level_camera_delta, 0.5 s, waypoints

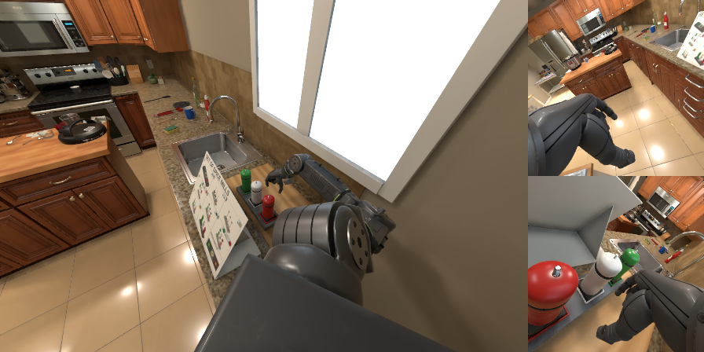R 44 573 562, -5 100 -5, -80 -1 59, 37, tips 13 5 104, 12 73 105, 6 37 62, -9 34 55, -18 33 50. L -486 368 -240, 18 97 18, 71 0 -71, 37, tips 12 -5 104, 13 -73 106, 5 -37 62, -9 -34 55, -18 -33 50. Base. Head -65 42. Camera 1621, 0 66 75, 100 0 0

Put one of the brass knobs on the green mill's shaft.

R575574452506468495501t500500500i500501500m500500500r500500500l500500500 L500500500500500500501t500501500i500499500m499501500r500500500l500500500 B500500500
